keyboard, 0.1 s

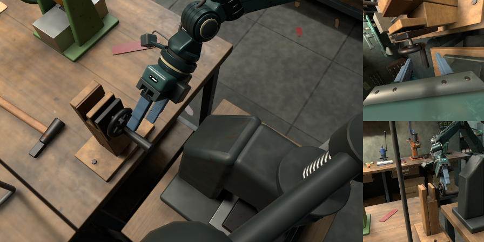R -79 510 246, -50 70 -50, 42 71 57, 58. Camera 1553, 0 90 43, 100 1 0

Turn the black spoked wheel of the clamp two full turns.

> a4 f10 s10
